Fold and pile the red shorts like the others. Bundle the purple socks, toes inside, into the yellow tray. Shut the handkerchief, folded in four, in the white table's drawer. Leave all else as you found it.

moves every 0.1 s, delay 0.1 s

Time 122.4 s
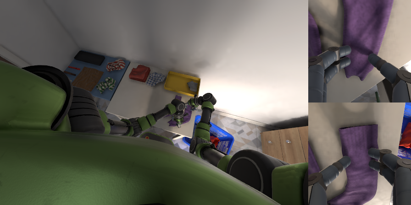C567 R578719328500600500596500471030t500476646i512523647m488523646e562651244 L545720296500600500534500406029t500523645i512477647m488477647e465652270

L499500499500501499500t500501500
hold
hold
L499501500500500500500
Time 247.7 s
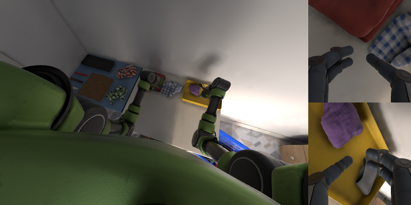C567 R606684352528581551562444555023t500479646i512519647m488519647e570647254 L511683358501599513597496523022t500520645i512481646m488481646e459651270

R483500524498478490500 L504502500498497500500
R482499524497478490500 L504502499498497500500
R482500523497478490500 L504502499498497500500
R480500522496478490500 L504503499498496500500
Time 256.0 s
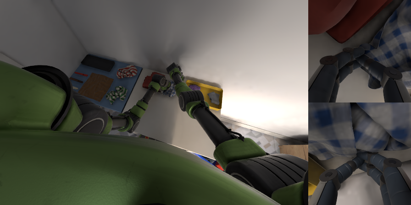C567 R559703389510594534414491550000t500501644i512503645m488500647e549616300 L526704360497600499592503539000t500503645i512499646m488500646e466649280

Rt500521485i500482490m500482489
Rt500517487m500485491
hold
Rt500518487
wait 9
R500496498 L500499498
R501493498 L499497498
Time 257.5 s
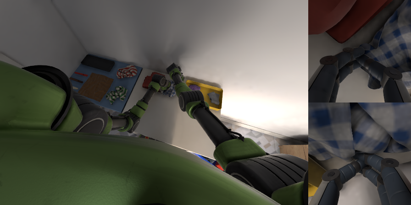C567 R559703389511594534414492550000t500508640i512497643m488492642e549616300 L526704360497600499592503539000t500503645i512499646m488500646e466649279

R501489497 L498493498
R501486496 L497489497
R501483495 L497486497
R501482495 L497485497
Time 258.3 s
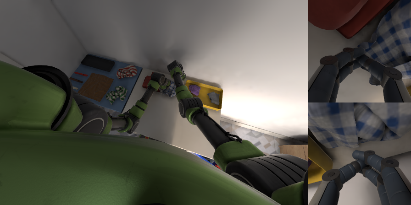C567 R559694387510594534414492550000t500508640i512497643m488492642e550623293 L524697358497600499592503539000t500503645i512499646m488500646e465649278

R501485496 L497487498
R501487496 L498490498
Rt500487505i500508504m500512504
Rt500486505 L499496499
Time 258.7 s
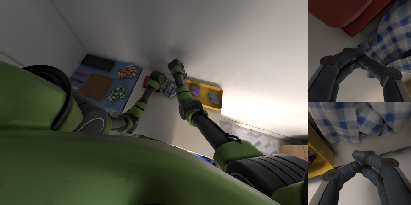C567 R560690386510594534414492550000t500508640i512497643m488493643e550625291 L523693358497600498592503539000t500503645i512499646m488500646e465649278

Ri500508504m500510504
Rm500509504
R500499499
Rt500490503
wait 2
Rt500491503
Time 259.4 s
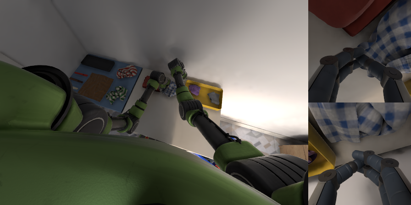C567 R560689386511594534414492550000t500503640i512496642m488494643e550626291 L523693358497600498592503539000t500503645i512499646m488500646e465649278

hold
Ri500510505
Rt500492503
Rm500511505
Rt500491502i500511505
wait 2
Rt500491503i500512506m500513506
R501500498500499500500t500484504i500520507m500520507
R501502497501498501500t500470505i500529508m500531508 L500499499501500500500
R502503496t500466504i500535507m500537507
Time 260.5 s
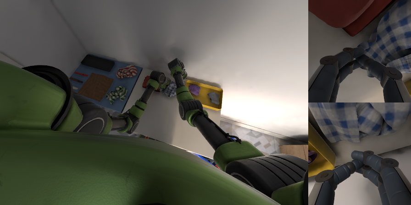C567 R560690386510594534413492549000t500501638i512497642m488492641e550626291 L523693358497600498592503539000t500503645i512499646m488500646e465649278

R502503496501497502500t500461504i500538505m500544508 L501498499
R502503496501497502500t500479501i500521500
R502504495502496502500i500510499m500512499 L501497500
R502504494502495502500t500499501 L500496500
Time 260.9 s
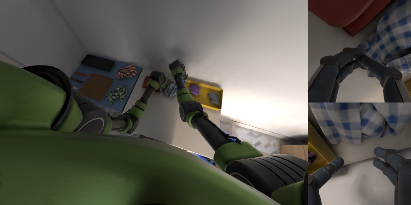C567 R560691385508593535412490546054t500463643i512534648m488533649e551628289 L523692358497600499592503539000t500503645i512499646m488500646e465649278

R502505493502495503500t500501501i500500499m500500499 L500495500501500499500
R502504492502494503500t500502501 L500494500
R502505492503494503500i500499500 L500494500
R502505491503493503500i500499500 L500493500501500499500
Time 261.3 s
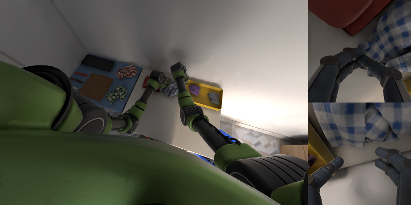C567 R561692384503593537410487542055t500463644i512535647m488534647e553631285 L523691358498600500592502539000t500503645i512499646m488500646e465649278

R503506490503493503500t500501501 L500492501
R503505489503493503500 L500491501501500499500
R503504488504492503500i500499499m500499499 L500490501502500499500
R502504487504492503500t500501500 L500489500
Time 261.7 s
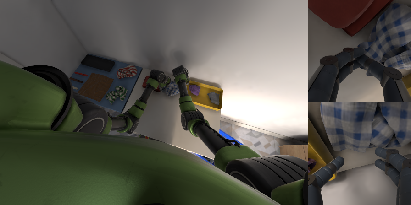C567 R561694381497592540408482534053t500465645i512534647m488534647e555636279 L523689359499600501592501539000t500503645i512499646m488500646e465649278

R502503487504492503500t500501500i500499499 L500488500502500499500
R502502487504492503500 L500487500502500499500
R503502487505492503500 L500487501502500498500
R503502486505492502500 L501487501
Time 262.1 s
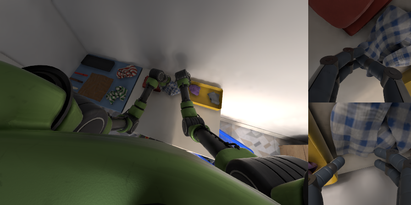C567 R562696377490590543406478524051t500465645i512533646m488533646e556640272 L523685359500600503592499539000t500503645i512499646m488500646e465649278

R502501485505493502500 L501487501502500498500
R502501485505493502500 L501486501
R502500484504493502500 L500485501502500498500
R503500484505493502500t500499501 L500485501502500498500
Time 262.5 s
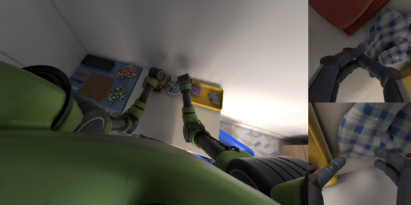C567 R562696373484587547404475515049t500467645i512533646m488533646e558644264 L524681360502600505592496539000t500503645i512499646m488500646e465649278

R502500483505493501500t500498501 L500485500502500498500
R502500483505493501500 L500484500502500498500
R501500483505493501500 L500483500502500498500
R502499483505493501500 L500483500502500498500
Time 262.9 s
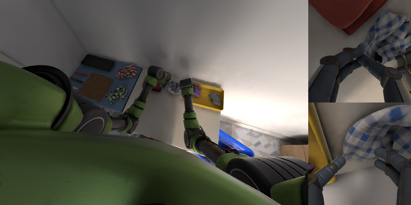C567 R563695369480584550404473506049t500467646i512533646m488533646e559647256 L524677360504600507592493539000t500503645i512499646m488500646e465649278

R502498483505493501500t500498500 L500483500502500498500
R502497482505493501500 L500483499502500498500
R501496482506493501500t500498500 L500482499502500498500
R501495482506493500500 L499482499502500498500
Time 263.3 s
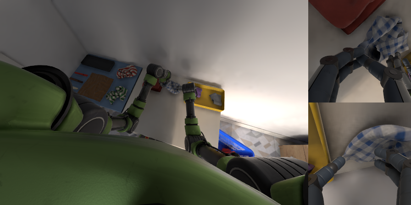C567 R563695363475581553404472497050t500466646i512533646m488533646e560649248 L524671361506599509592491539000t500503645i512499646m488500646e465649279

R501494482506493499500 L499481499502500497500
R501494482506493499500 L499481498503500497500
R501494482506494499500 L499481498
R500493482506494499500t500501500 L499481497502500498500
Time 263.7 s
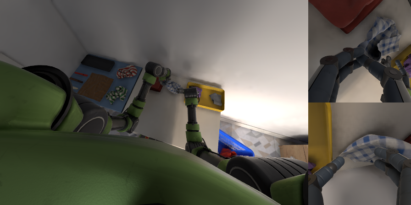C567 R564693358471578556404473488052t500465646i512533646m488533646e560651240 L523665361509599512591487539000t500503645i512499646m488500646e465649279

R500492481506494499500 L499480498502500498500
R500492481507494499500 L499479498503500497500
R500491481507494499500 L499479497503500497500
R500491481507494498500 L499479496503500497500
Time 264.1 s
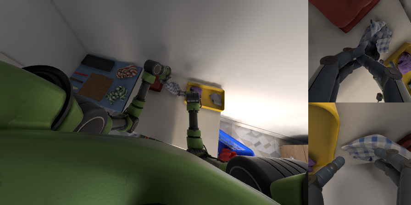C567 R564691353468574559405475480051t500465646i512533646m488533646e560651231 L523659361512598514591484538000t500503645i512499646m488500646e465649279

R500490481507494498500 L499479496502500497500
R500490481507494498500 L499479496502500497500
R500489481507495498500 L499478496502500497500
R500489481507495498500 L499477496503500497500
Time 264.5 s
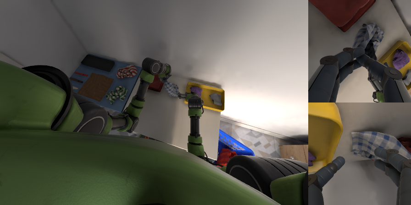C567 R564688347466570562406479472051t500465646i512533646m488533646e559651222 L523653360515597517590480538000t500503645i512500646m488500646e465649280

R499488480507495497500 L499474497503500497500
R499488480507495497500 L500471499504500496500
R499487480507495497500 L501466501505500495500
R500486481507495497500 L502463502505500495500
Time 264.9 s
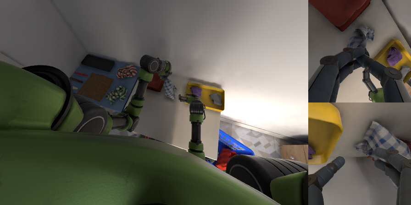C567 R564684341464567565407484466051t500465646i512533646m488533646e558651214 L523645359519596520589475537000t500503645i512500646m488500646e465649281

R500486481507496497500 L503460502506500495500
R499486482506496497500 L504459503506500495500
R499487483506496497500 L504459503506500494500
R499487484506497497500 L503460502506500494500t500478485i500518489
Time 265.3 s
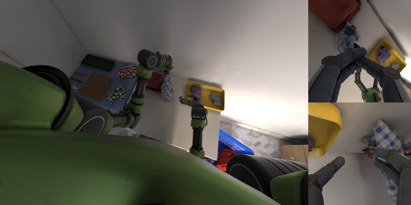C567 R564680336463563568409490460051t500465646i512533646m488533646e557649206 L524632361524593526588468535000t500498642i512503644m488504644e467647285

R499488486506497497500 L503463502506500495500
R499488487505498497500 L502465501505500495500
R499490488504498498500 L502468501505500496500t500507503i500493502m500492502
R500490489504498498500 L501471500504500496500
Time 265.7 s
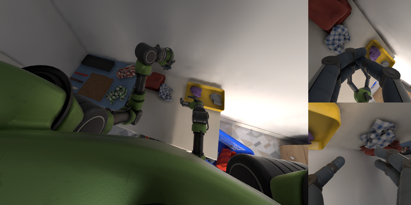C567 R563676331463560571410495457051t500465646i512533646m488533646e556647200 L526621362529590532586460533000t500498642i512503644m488504644e470646290

R500492490504498498500 L501475500504500497500i500494502m500493502
R500492492 L501478499503500497500t500500499i500500499m500499500
R499494493503499499500 L501482499503500497500t500499499i500502499m500501499
R499495495502499499500 L500485498t500501500i500500499m500499500
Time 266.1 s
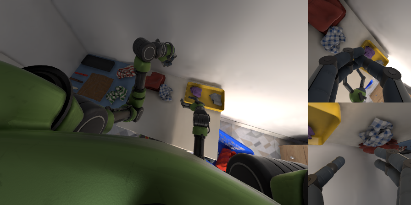C567 R564674329463559572411499455051t500465646i512533646m488533646e554646196 L526614362532588535584457532000t500499643i512499645m488500645e472644294

R499496496 Lt500503501i500498501m500498501
L499495499t500506502i500496502m500495502
Li500496502
hold
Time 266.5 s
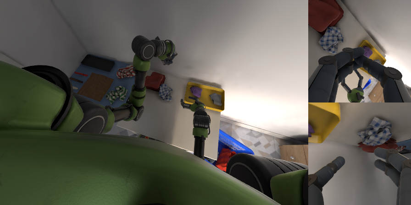C567 R563672328463558573411500455051t500465646i512533646m488533646e554645194 L526610362534587537584455531000t500500642i512499645m488500645e472643296

Lt500505502
Lt500506501i500495502m500495502
Lt500509502i500491503m500491503
Lt500523507i500479508m500479508
Lt500552510i500454509m500453509
Lt500563506i500436503m500434503
Lt500553497i500450498m500449498
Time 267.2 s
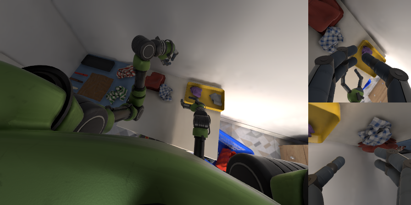C567 R563672328463558573411500455051t500465646i512533646m488533646e554645194 L526610362534587536584455531025t500522649i512480652m488481652e472643296

Lt500533493i500470495m500470495
Lm500486495
Li500491496m500497498
Lt500501499m500500499
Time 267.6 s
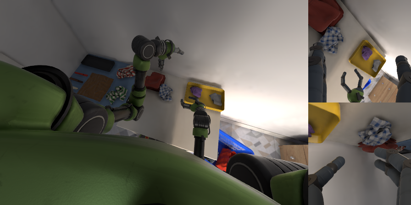C567 R563672328463558573411500455051t500465646i512533646m488533646e554645194 L526610362534587536584455531126t500576646i512430650m488431650e472643296

L500500500501501500500t500491500i500505498m500502497
L500503501501502502500t500487500i500512499m500504496
L501507503501502504500
L501510505501503506500t500490499i500506498m500501496
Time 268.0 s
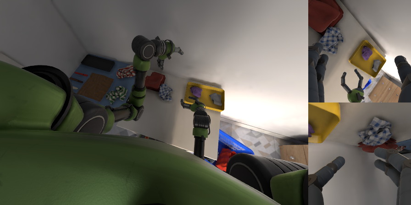C567 R563672328463558573411500455051t500465646i512533646m488533646e554645194 L526610362534587537584455530117t500569646i512433649m488437651e472643296

L502513508501504507500t500489500i500508499m500505498
L502516509501506509500t500488500i500510499m500509499
L502520511502507510500t500487500i500511499m500511499
L503523512502508512500t500488500i500511500m500511500
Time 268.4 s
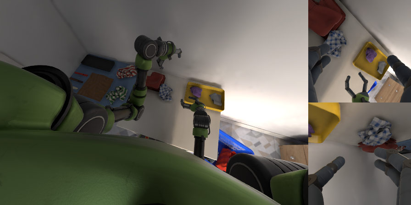C567 R563672328463558573411500455051t500465646i512533646m488533646e554645194 L527614364529589536588461526095t500556645i512444647m488443647e473643296

L503526513502510513500t500488500i500512500m500512500
L504528513502511514500t500488500i500513500m500513500
L504530513502513515500t500488500i500512500m500512500
L505531513503514515500t500488500i500512500m500512500
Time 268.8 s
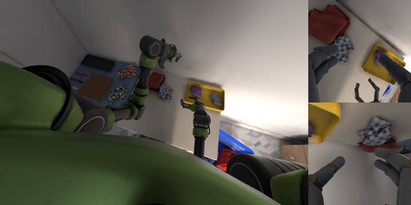C567 R563672328463558573411500455051t500465646i512533646m488533646e554645194 L528622369520591535595473516067t500541645i512458646m488457647e474642297

L505532512502514515500t500488500i500512500m500512500
L505532511502515514500t500488500i500512500m500512500
L505531510502515513500t500495500i500511500m500512500
L506531509501516513500t500495500i500505500m500505500
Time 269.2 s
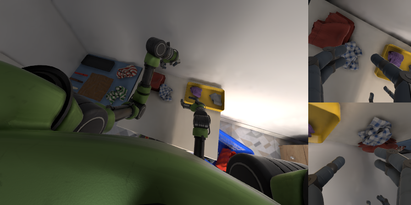C567 R563672328463558573411500455051t500465646i512533646m488533646e554645194 L529632373510593535599489501038t500526646i512472647m488471647e475641298

L506531508501516513500i500505500m500505500
L506532507501517512500t500496499i500502499m500502499
L506532506500517511500t500491497i500506498m500506498
L506532505500518511500t500498500i500501500m500502500
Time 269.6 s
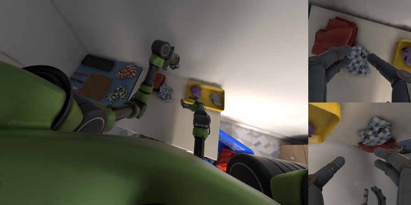C567 R563672328463558573411500455051t500465646i512533646m488533646e554645194 L531641376503594535599502486027t500522645i512478647m488477647e477640299

L507531503500518510500t500496499i500504500m500504500
L507531502499519510500t500505501i500498501m500499501
L507531500499519509500t500504501i500499501
L507532499498519508500
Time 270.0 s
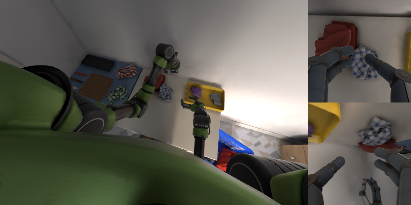C567 R563672327463558573411500455051t500465646i512533646m488533646e554645194 L533652377499594535593513467019t500517644i512481646m488481646e478640300

L507532498498519508500
L507532497498520507500
L507531495498520507500
L507531494497520506500
